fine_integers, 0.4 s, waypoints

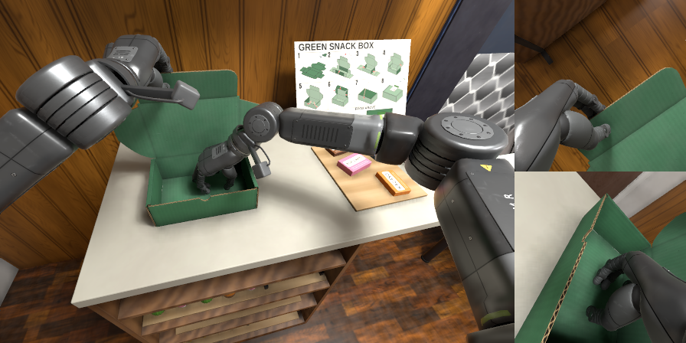R 558 -33 19, 15 1 -99, 10 100 2, 33, tips 15 22 124, 24 71 125, 6 71 125, -10 40 66, -22 39 59. L 618 39 267, 70 -16 -70, -69 13 -71, 0, tips 16 -39 124, 24 -55 126, 6 -51 124, -9 -40 59, -21 -41 54. Base. Head -14 34. Camera 161 -21 447, 69 -20 -69, -24 -97 4
55849,-3319,1865,1479,29845,234,3347,1487,2244,12443,2371,7089,12546,620,7092,12531,-971,3971,6555,-2152,3935,5917,61799,3884,26676,-16037,19549,-8439,0,1583,-3868,12374,2364,-5503,12570,557,-5117,12398,-938,-4024,5919,-2076,-4061,5389,0,0,0,-2493,6007

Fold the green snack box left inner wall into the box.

55704,-3772,456,1464,29943,-59,3795,1753,1798,12529,2398,7030,12534,617,7111,12537,-975,3984,6526,-2117,3946,5890,60105,3792,25334,-13682,17317,-10251,0,1726,-5844,11543,2094,-4214,12067,524,-4435,12036,-1040,-4118,5705,-2103,-4150,5125,2,-1,1,-2486,6006
